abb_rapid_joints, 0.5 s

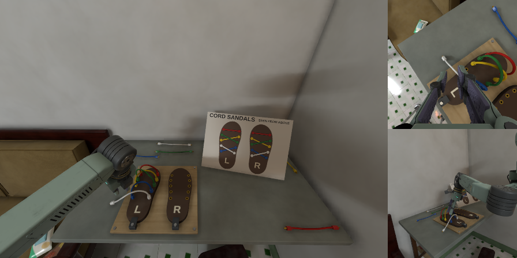R joints -103 92 77 130 103 97 -83, 560 304 130, 20 34 -92, 85 -53 -1, 23. Torso joints 619. Base. Camera 245 6 609, 84 6 -54, 7 -100 0
MoveAbsJ [-102.6,92.3,77.3,129.7,103.1,96.6,-82.9], vmax, fine, tool0;
g_MoveTo 22.9;
Set_torso [619.1];
Set_base [0.0,0.0,0.0];

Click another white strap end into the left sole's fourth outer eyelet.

MoveAbsJ [-105.8,84.5,78.3,128.1,109.6,96.8,-116.8], vmax, fine, tool0;
Set_torso [620.0];
Set_base [-0.2,0.0,0.0];
